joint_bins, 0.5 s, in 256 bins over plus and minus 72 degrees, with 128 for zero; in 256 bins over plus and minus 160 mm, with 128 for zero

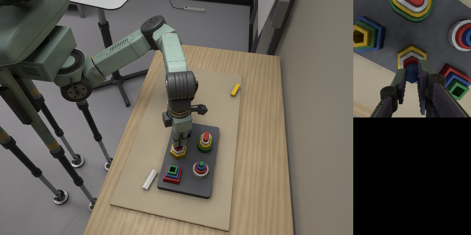R joints -35 111 74 102 65 100 -99, 652 -163 118, -1 -1 -100, 46 -89 1, 15. Torso joints 588. Base. Camera 724 -618 820, -10 61 -79, 98 17 0

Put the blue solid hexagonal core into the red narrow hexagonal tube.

128 127 130 130 130 126 127 18 128 128 128 128
